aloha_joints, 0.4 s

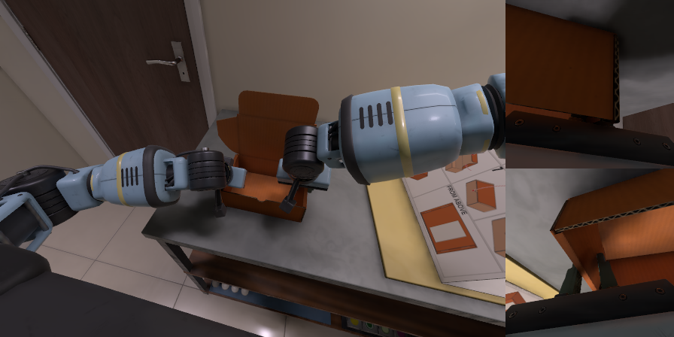R joints 140 6 -125 98 84 -64 95, 541 -41 871, 38 -15 -91, 8 99 -13, 25. L joints 89 41 -74 118 32 -86 72, 550 164 848, 62 1 -79, 0 100 2, 10. Torso joints 384. Base. Head 13 47. Camera 199 19 1287, 66 16 -73, 23 -97 0
[1.551, 0.710, -1.297, 2.067, 0.552, -1.496, 1.264, 0.09, 2.439, 0.107, -2.179, 1.707, 1.461, -1.118, 1.660, 0.23, 0.384, 0.000, 0.000, 0.000, 0.232, 0.821]

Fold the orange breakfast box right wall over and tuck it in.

[1.544, 0.711, -1.310, 2.070, 0.512, -1.496, 1.274, 0.07, 2.422, 0.158, -2.192, 1.761, 1.382, -1.051, 1.692, 0.12, 0.384, 0.000, 0.000, 0.000, 0.232, 0.820]
